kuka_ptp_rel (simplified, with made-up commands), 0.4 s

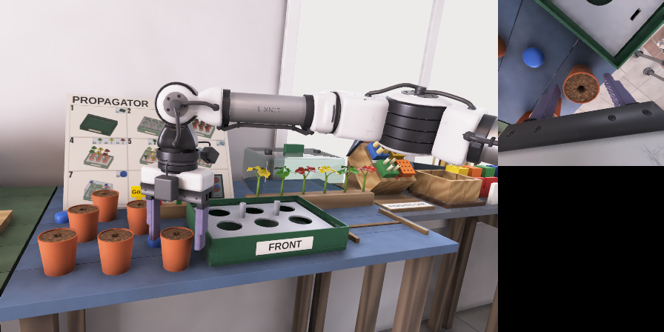R joints -30 98 -97 55 -79 90 -69, 604 558 53, -1 -1 -100, -46 -89 2, 76. Torso joints 569. Base. Camera 67 543 301, 96 -18 -21, -17 -98 8

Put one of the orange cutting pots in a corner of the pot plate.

PTP_REL {A1 0.01, A2 -0.04, A3 -0.01, A4 0.06, A5 -0.03, A6 -0.08, A7 0.04}
GRIP(44.6)
